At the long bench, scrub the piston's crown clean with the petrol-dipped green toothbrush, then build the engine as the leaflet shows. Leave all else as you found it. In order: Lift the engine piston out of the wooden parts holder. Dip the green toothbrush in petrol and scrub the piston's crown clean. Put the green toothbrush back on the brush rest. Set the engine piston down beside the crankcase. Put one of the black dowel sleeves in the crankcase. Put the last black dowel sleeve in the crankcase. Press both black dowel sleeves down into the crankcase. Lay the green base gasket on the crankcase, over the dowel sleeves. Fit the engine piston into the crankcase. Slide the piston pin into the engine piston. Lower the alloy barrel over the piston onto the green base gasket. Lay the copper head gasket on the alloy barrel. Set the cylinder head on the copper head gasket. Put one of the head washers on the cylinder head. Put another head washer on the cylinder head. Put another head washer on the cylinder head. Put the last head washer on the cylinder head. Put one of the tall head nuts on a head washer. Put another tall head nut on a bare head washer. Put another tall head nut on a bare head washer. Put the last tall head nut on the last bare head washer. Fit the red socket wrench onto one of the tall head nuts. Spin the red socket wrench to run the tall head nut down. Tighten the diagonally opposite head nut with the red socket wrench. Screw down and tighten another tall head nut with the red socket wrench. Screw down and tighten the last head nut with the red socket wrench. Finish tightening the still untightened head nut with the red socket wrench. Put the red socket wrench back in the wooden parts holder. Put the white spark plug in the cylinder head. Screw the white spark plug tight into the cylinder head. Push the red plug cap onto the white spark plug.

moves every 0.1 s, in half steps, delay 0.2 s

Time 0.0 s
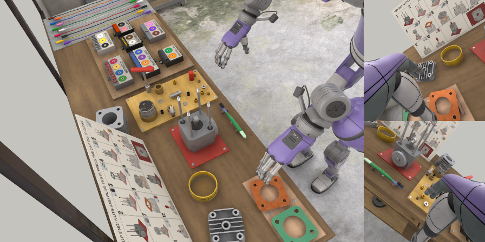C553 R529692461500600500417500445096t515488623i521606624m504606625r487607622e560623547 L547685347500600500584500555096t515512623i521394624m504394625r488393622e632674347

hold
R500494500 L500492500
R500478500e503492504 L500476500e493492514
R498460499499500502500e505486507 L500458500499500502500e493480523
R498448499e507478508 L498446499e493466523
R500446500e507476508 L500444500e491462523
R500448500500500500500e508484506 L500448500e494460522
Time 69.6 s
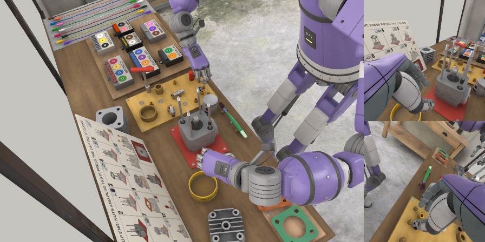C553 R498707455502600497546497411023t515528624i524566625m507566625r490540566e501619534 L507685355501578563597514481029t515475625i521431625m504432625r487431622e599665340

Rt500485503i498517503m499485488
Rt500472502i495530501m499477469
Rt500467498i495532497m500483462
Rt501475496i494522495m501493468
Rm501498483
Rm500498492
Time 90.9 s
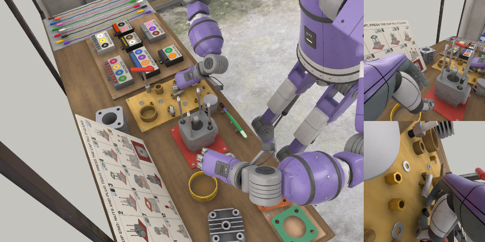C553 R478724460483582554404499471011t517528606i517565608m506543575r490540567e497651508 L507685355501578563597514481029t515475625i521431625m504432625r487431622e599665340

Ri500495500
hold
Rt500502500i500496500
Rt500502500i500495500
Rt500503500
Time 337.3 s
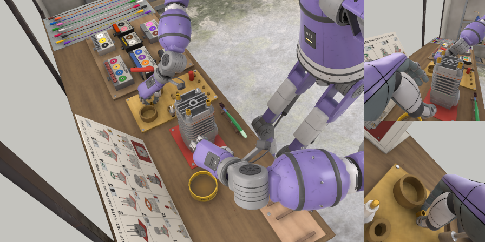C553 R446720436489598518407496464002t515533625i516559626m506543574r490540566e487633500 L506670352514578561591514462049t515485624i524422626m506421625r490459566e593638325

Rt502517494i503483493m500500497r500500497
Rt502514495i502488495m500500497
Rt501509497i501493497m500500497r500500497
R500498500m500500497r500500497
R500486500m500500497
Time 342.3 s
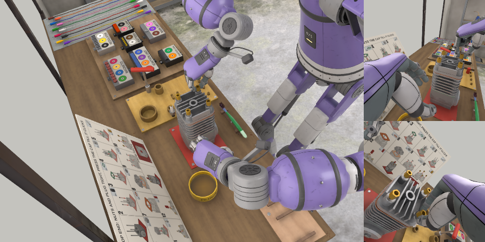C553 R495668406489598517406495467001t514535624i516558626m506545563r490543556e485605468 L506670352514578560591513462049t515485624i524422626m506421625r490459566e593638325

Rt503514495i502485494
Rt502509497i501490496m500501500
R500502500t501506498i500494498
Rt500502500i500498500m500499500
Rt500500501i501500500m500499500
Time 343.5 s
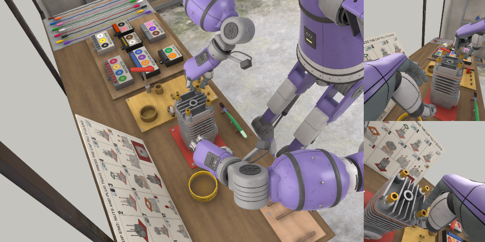C553 R495668406490598518405496470009t514529624i516563625m507544564r490543557e485604467 L506670352514578561591514462049t515485624i524422626m506421625r490459566e593638325

Rm500500503r500499505
Rm500502504
R500498500m500501504r500500502
R500486500e504472500
R500472500m500500502e510450498
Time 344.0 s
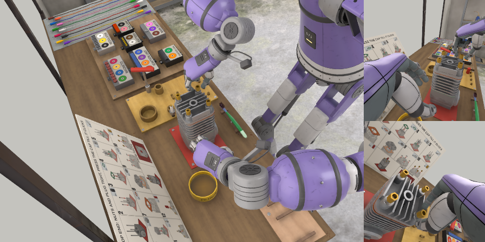C553 R495668406490598518405496470011t515528624i515566626m507544570r490540565e485604467 L506670352514578561591514462049t515485624i524422626m506421625r490459566e593638325

R500466500m500500502
R500472500
R500482500
hold
hold
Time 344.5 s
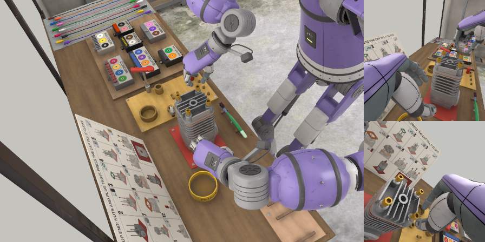C553 R495661406490598518405495470011t515528624i515566626m507544574r490540566e486596467 L506670352514578561591513462049t515485624i524422626m506421625r490459566e593638325

hold
Rt500499500i500502500m499500501
Rt500490502i500512502m499501512
Rt500476502i502524502m498510532
Rt500466499i506532499m498539546
Rt500470497i506526497m500558537
Rt500481497i506516497m502546518
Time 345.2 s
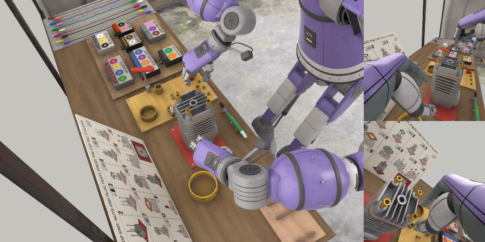C553 R495661406490598518405496470038t515513627i516584628m505548598r490540566e486596467 L506670352514578561591514462049t515485624i524422626m506421625r490459566e593638325

Ri504507498m502527502
Rm501511499
hold
hold
hold
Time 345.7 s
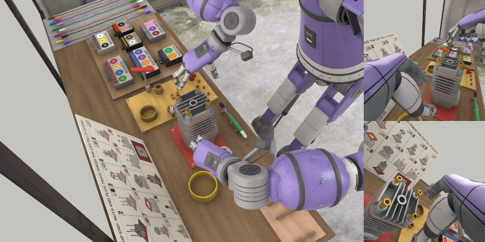C553 R495661406490598518405496470096t515488623i524604625m506605625r490540566e486596467 L506670352514578561591514462049t515485624i524422626m506421625r490459566e593638325

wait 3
R488504512498494499500t500509501i500496500m500494500
R475508524499484497500t500515501i500490500m500489500
R458514539497474497500t500515501i500491500m500487500
R447516550496468494500t500513500i500494498m500487500e493510612
R442518556496464494500t500513500i500493499m500487500e500512630
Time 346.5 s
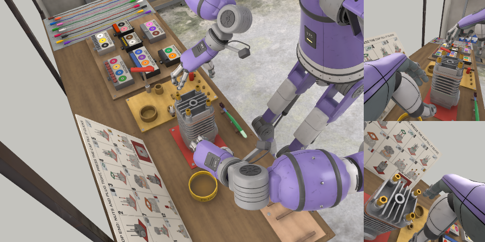C553 R492662409489598517407496463082t515499624i523595627m506598625r490540566e484598478 L506670352514578561591514462049t515485624i524422626m506421625r490459566e593638325

R442516556495462496500t500514500i500489500m500488500e512518628
R441516554495462496500t500513500i500487500m500488500e521520621
R444518552496464494500t500510500i500488500m500488500e528520609
R441518554496464494500t500508500i500488500m500488500e534520601
R440518555496464494500t500499500i500499500m501500500e537518589
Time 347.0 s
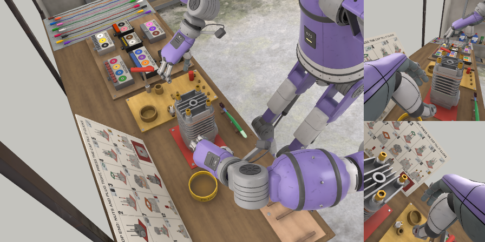C553 R476667423490599510425499434045t515519624i523580625m506579625r490540566e488602511 L506670352514578561591514462049t515485624i524422626m506421625r490459566e593638325

R442520556496462494500t501506499i500497500m500498500r500500499e536516571
R443518554496462494500t500502500i500496500m500497500r500500501
R442518552496464494500t500503500i500496500m500497500r500500499
R442522552496464494500t500509498i500494499m500494499r500500498
R441522554495462496500t499500500i500499500m500499500r501500500
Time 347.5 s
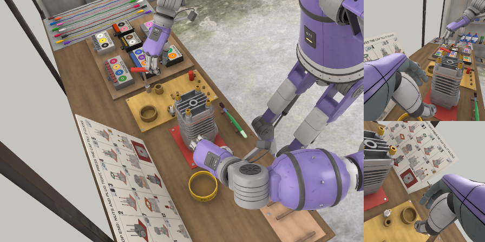C553 R461672438494600503451500413030t515525624i524571625m506570625r490540566e496606528 L506670352514578560591514462049t515485624i524422626m506421625r490459566e593638325

R444524552497462497500t500505499i500496499m500497499r500501500
R444526552497462497500t500495501i500500501m500501500r500500502
R449530546495464496500m500501501
R463530532495470496500t500496501m500501501
R478524517496480498500
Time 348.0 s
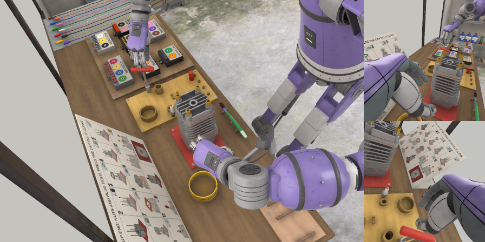C553 R445678452498600498482498402024t515528624i524567625m506568624r490540566e496613528 L506670352514578560591514462049t515485624i524422626m506421625r490459566e593638325

R491512507500490500500
R498504504
hold
R500500500500500500500
hold
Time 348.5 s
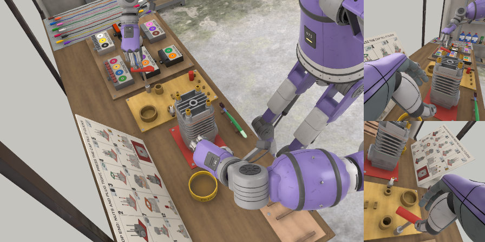C553 R441683455500600496495496400028t515525624i524568626m506568625r490540566e495615525 L506670352514578560591514462049t515485624i524422626m506421625r490459566e593638325

R500502500
R502512501
R502524501
R500532500e495506491
R498532499500498500500
R501528498
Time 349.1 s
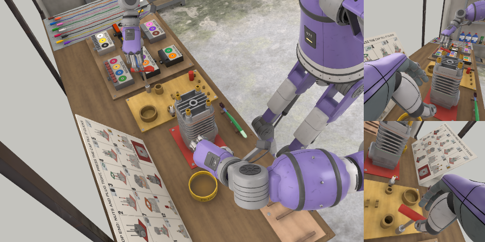C553 R441687455500600496495496400028t515525624i524568626m506568625r490540566e494617524 L506670352514578560591514462049t515485624i524422626m506421625r490459566e593638325

R502522501
R500510500
hold
hold
hold
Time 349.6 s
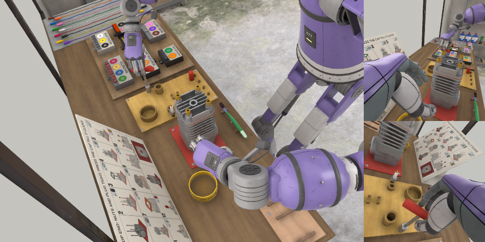C553 R441691455500600496496496400028t515525624i524568626m506568625r490540566e493618523 L506670352514578561591514462049t515485624i524422626m506421625r490459566e593638325

Rt500506500i500493500m500495500
hold
Rt500506500i500492499m500495500
Rt500505500i500493499m500495500
Rt500502500i500498500m500495500
Rt500499500m500495500
Rt501505499i499497499m500499499
